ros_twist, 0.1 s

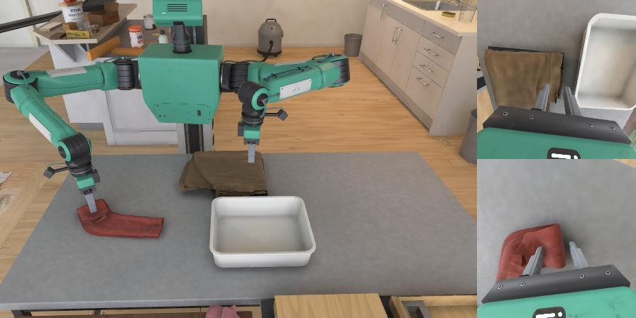R 628 -211 26, 10 7 -99, -81 -57 -13, 52. L 527 310 182, 0 0 -100, 100 0 0, 29. Base. Camera 1509 338 815, -83 -6 -55, -8 100 1

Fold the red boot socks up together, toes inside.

right_twist: {linear: {x: 0.000, y: 0.000, z: -0.011}, angular: {x: 0.00, y: 0.00, z: 0.00}}
right_gripper: {position: 0.052}
left_twist: {linear: {x: 0.000, y: 0.000, z: 0.000}, angular: {x: 0.00, y: 0.00, z: 0.00}}
left_gripper: {position: 0.029}
cmd_vel: {linear: {x: 0.000, y: 0.000}, angular: {z: 0.00}}
